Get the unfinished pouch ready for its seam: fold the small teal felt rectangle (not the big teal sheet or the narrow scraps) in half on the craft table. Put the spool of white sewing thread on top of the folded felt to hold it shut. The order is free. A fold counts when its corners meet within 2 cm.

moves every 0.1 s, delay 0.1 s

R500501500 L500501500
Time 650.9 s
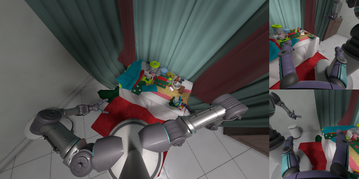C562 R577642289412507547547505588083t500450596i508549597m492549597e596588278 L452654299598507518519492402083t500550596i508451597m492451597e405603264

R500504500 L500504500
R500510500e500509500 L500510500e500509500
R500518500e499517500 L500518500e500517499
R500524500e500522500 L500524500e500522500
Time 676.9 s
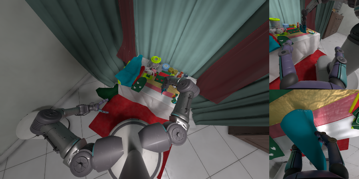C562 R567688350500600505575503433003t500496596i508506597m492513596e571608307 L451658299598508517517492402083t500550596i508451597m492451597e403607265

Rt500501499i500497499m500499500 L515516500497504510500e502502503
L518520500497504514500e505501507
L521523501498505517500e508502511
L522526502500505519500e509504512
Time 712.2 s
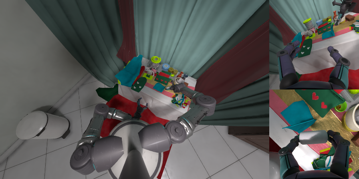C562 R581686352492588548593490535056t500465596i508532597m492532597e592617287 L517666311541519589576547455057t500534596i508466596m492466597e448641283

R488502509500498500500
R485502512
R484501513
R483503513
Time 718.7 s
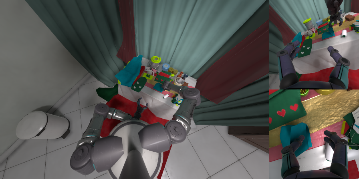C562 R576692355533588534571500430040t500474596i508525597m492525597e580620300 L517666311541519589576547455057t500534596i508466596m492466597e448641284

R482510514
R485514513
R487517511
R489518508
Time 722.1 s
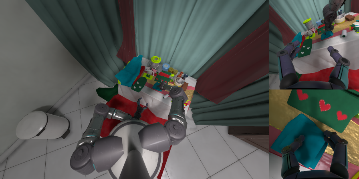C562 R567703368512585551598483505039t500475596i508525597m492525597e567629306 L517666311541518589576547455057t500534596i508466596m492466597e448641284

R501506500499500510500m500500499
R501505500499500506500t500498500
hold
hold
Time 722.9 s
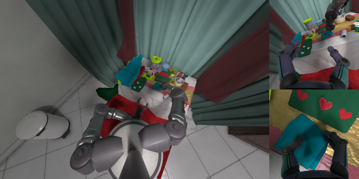C562 R567704369506586551599490506039t500475596i508525597m492525596e568631305 L517666311541519589576547455057t500534596i508466596m492466597e448641284

R498498498500508493500t500525490i500479493m500478494
R499498499500509494500t500516494i500485496m500485496
R499499499500510495500t500504500i500493499m500493499
R499501498500513497500t500485508i500510505m500510505
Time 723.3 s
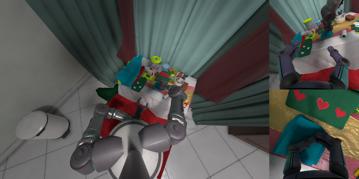C562 R567702368520585549598480495000t500498588i508506592m492506592e565628307 L517666310541519589576547455057t500534596i508466596m492466597e448641284

R498502497500515500500t500481508i500515505m500514505
R499504498501511503500t500482505i500516503m500515503
hold
R500502500500501501500t500493500i500505500
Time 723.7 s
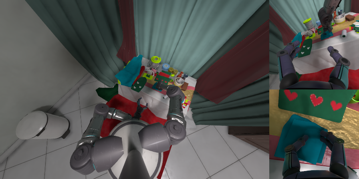C562 R566703367528585546596481478026t500482596i508519597m492519597e563629308 L517666310541519589576547455057t500534596i508466596m492466597e448641284

Rt500494500m500503500
Rt500494500
R500501500
Rt500495501
Rt500495501
R500499500500501500500t500501501i500497500m500497500
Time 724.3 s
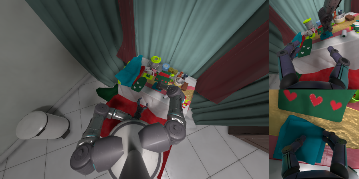C562 R566703367527585545596481478034t500477595i508522597m492522597e563629308 L517666311541519589576547455057t500534596i508466596m492466597e448641284

R499495500500503501500t500504500i500495500m500495500
R499493500500504500500
R498495500499506497500t500505500i500496500
R497499500498509495500t500513497i500491498m500491498
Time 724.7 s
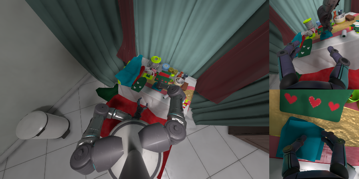C562 R566701367529585544595482474028t500479596i508519597m492519597e563627308 L517666310541519589576547455057t500534596i508466596m492466597e448641284

R497501499498510495500t500501500i500499500m500499500
R498501499498508496500t500499500
R499501500499504497500
hold
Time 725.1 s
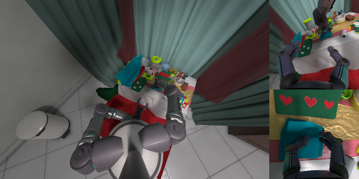C562 R565700366540584537589474463020t500484595i508515596m492515596e558629310 L517666310541519589576547455057t500534596i508466596m492466597e448641284

R500501500500500500500
hold
Rt500502500i500498500m500498500
Rt500504500i500496500m500496500
hold
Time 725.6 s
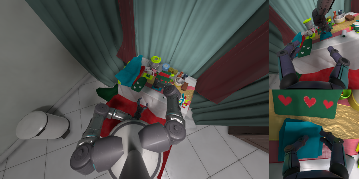C562 R565700366541584537589474462021t500483596i508516597m492516597e558629310 L517666310541519589576547455057t500534596i508466596m492466597e448641284

Rt500507498i500494498m500494498
Rt500499500i500500501m500500501
Rt500501500i500499500m500499500
R500502500500499499500t500509497i500492498m500492498
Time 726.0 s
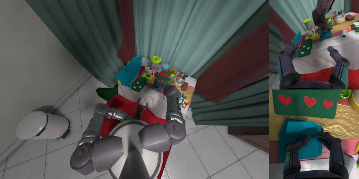C562 R565700366541584537589474462013t500488595i508512596m492512596e558629310 L517666310541519589576547455057t500534596i508466596m492466597e448641284

R500505500499496496500t500500501i500499500m500499500
R499507500499495497500i500501500m500501500
R500507499501499503500i500504501m500504501
R501507499503502508500
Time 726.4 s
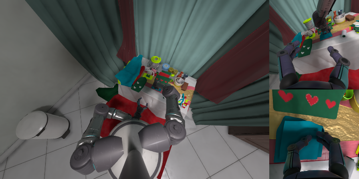C562 R565702366541583538590471466010t500489595i508510596m492510596e557630310 L517666310541519589576547455057t500534596i508466596m492466597e448641284

R501506500504503511500
R501505500505502511500
R501504499504501510500
R501504499503500508500t500497501
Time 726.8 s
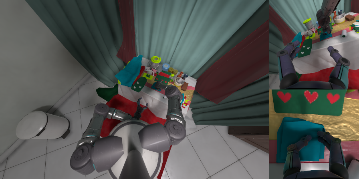C562 R565704366530586542592487462012t500489595i508512596m492512596e561630308 L517666311541518589576547455057t500534596i508466596m492466597e448641284

R500504500502500505500
Rt500497501m500500501
hold
Rt500497501
R500501499t500493501i500504500m500504502
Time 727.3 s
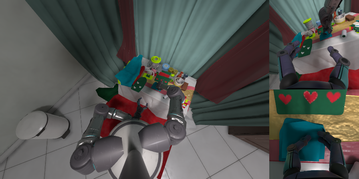C562 R565704366525586544592494461013t500488596i508512596m492512596e563630308 L517666311541518589576547455057t500534596i508466596m492466597e448641284

R502496498t500488501i500507501m500508502
R505490497t500485500i500510500m500513501
R509486495t500487499i500512500m500514500
R513486492t500491499i500512500m500512499
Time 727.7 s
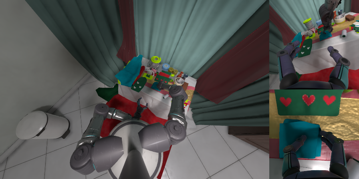C562 R567701365524586544592494461033t500476596i508519597m492521598e566627307 L517666310541519589576547455057t500534596i508466596m492466597e448641284

R516488490t500492500i500513500m500510499
R518491488t500491500i500512500m500510499
R521493486t500490500i500512500m500511500
R524494484t500492500
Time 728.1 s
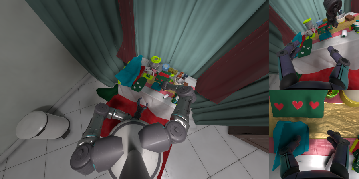C562 R574695360524586544592494461057t500465596i508533597m492533597e574621304 L517666310541519589576547455057t500534596i508466596m492466597e448641284

R525495483
R522495484500497500500
R515496487499490500500
R507497488499484501500
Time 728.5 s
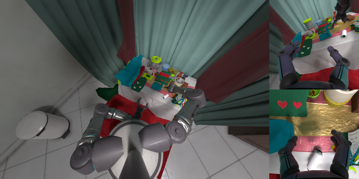C562 R584693353523586545594494465069t500459596i508539597m492540597e584617297 L517666310541519589576547455057t500534596i508466596m492466597e448641284

R502499488499482501500
R499500488500482501500
R497500488500482501500
R496501488499482501500
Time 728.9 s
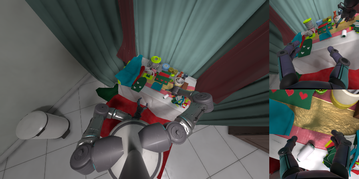C562 R585692348509587548600495491070t500459596i508540597m492540597e590615290 L517666310541519589576547455057t500534596i508466596m492466597e448641284

R495502489499482502500
R494502489499482502500e506499491
R493502489499482501500
R493502489499481501500
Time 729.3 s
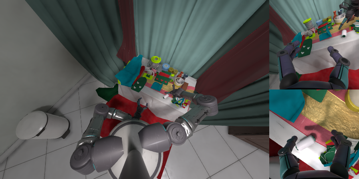C562 R582692343493588547598497519070t500459596i508540597m492540597e593614286 L517666310541519589576547455057t500534596i508466596m492466597e448641284

R493502490499481501500
R493502490499482501500
R492502490499482501500
R493502492499484501500
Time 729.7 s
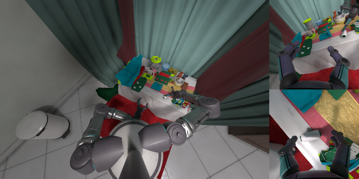C562 R579692339480588542589499545070t500459596i508540597m492540597e594614283 L517666310541519589576547455057t500534596i508466596m492466597e448641284

R496502496500491501500
hold
hold
R500502499500508499500t500502500
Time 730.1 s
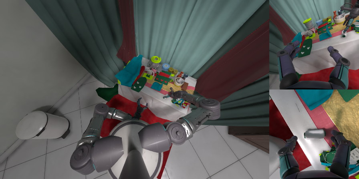C562 R577693337474588540584500555070t500459596i508540597m492540597e595616282 L517666311541519589576547455057t500534596i508466596m492466597e448641284

R499502499500515499500t500505500i500496500m500496500
R498501500500517500500t500508500i500493500m500493500
R498501499500518500500t500509500i500490500m500490500
R498501499500519500500t500510501
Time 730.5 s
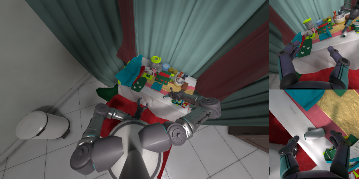C562 R577693337483588544593500536060t500464596i508535597m492536597e595614283 L517666311541519589576547455057t500534596i508466596m492466597e448641284

R498502500501519500500t500496500i500501500m500500499
R498502500501518500500t500497500i500499500m500499500
R498501500501518500500t500499499i500499500m500498500
R498501500500518500500t500504499
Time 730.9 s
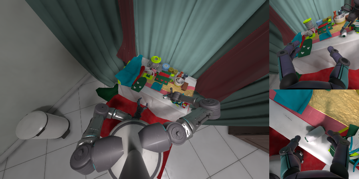C562 R576693336496588547600499509055t500465597i508532597m492532597e595615282 L517666310541519589576547455057t500534596i508466596m492466597e448641284

R498502500500519500500t500512499i500491499m500490499
R497502499501519500500t500526494i500480496m500479496
R497502499501518500500t500500501i500501500m500501500
R498502500500518500500t500493501i500506501
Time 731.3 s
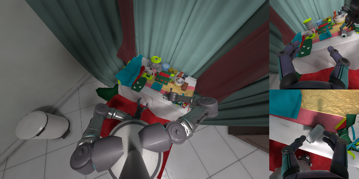C562 R575693336510588547598499481025t500482594i508519595m492518595e593616284 L517666310541519589576547455057t500534596i508466596m492466597e448641284

R498501500500518500500
R498501499500518500500i500505500
R498502499500518500500
R498502500500517500500
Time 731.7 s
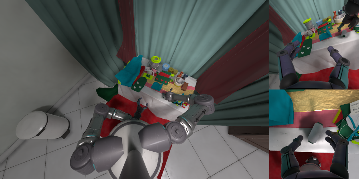C562 R575694336522588543589500455046t500471596i508529597m492528597e591617288 L517666311541519589576547455057t500534596i508466596m492466597e448641284

R497502500500517500500
R498501500501518500500
R499503500501517500500
R501512502500510500500
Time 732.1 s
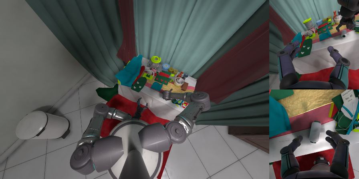C562 R574694336533587536574500433047t500471596i508529597m492529597e588617292 L517666310541519589576547455057t500534596i508466596m492466597e448641284

R504520505
R505520504
R503515503500500500500
R501509501
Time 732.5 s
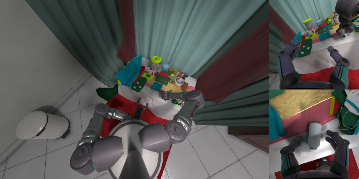C562 R575701337535587534570500429047t500471596i508529597m492529597e584620296 L517666310541519589576547455057t500534596i508466596m492466597e448641284

hold
R500501500
hold
Rt500502500i500498500m500498500
Rt500505500i500495500m500495500
hold
Rt500505500i500495500m500495500
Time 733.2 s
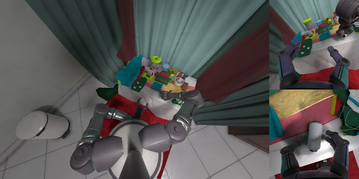C562 R575702338535587534570500429044t500472596i508528597m492527597e583621297 L517666311541519589576547455057t500534596i508466596m492466597e448641284

Rt500505500i500495500m500495500
Rt500505500i500495500m500495500
Rt500505500i500495500m500495500
Rt500506500i500495500m500495500
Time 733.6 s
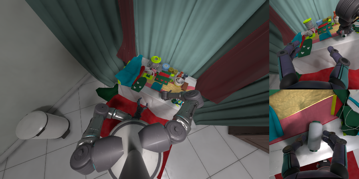C562 R575702338535587534570500429033t500478596i508522597m492522597e583621297 L517666311541519589576547455057t500534596i508466596m492466597e448641284

Rt500506500i500495500m500495500
Rt500506500i500495500m500495500
Rt500501500i500500499m500497500
Rt500506498i500495499m500496499
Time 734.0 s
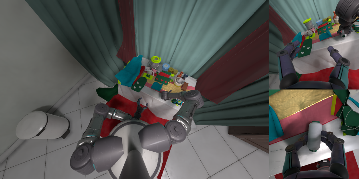C562 R575702338535587534570500429024t500483597i508519597m492517597e583621297 L517666311541519589576547455057t500534596i508466596m492466597e448641284

Rt500512495i500491497m500492497
Rt500516493i500488497m500489496
Rt500515494
Ri500488497m500488496
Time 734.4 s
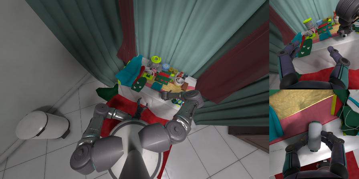C562 R575702338535587534570500429022t500485596i508518597m492517597e583621297 L517666311541519589576547455057t500534596i508466596m492466597e448641284

hold
hold
R500490503500501500500
R500479507501502499500
R500478512502502498500
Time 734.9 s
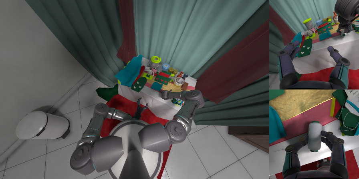C562 R576699339535587534569500428022t500485596i508518597m492517597e583620297 L517666310541519589576547455057t500534596i508466596m492466597e448641284

R500482517502502498500e499495502
R500486522502501498500e496498504
R500490524501501498500
R500493526501502498500
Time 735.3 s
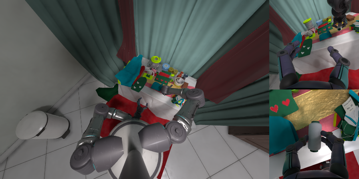C562 R576691347539585536568500426022t500485596i508518597m492517597e583618297 L517665311541519589576547455057t500534596i508466596m492466597e448641284

R500495525502502499500
R500498515
hold
hold
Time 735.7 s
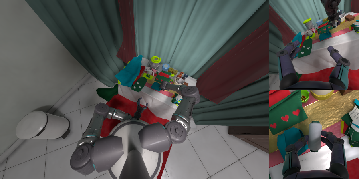C562 R576689355540584536566500425022t500485596i508518597m492517597e578618302 L517666310541519589576547455057t500534596i508466596m492466597e448641284

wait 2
R495501502506499504500
R490501503512498509500
R489501503514499511500
R491502504514500512500
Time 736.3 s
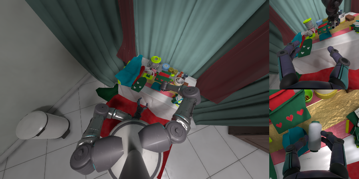C562 R573689356534583544567511427022t500485596i508518597m492517597e580618300 L517666310541519589576547455057t500534596i508466596m492466597e448641284

R492502505514500512500
R492502505514500511500
R490502506513500510500
R488502507511500509500
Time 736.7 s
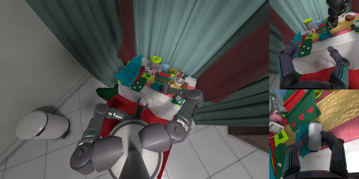C562 R569690358521576561563538432022t500485596i508518597m492517597e583620297 L517666311541519589576547455057t500534596i508466596m492466597e448641284

R487502509
R486503510500501500500
R485505510495501494500
R486508510490500490500
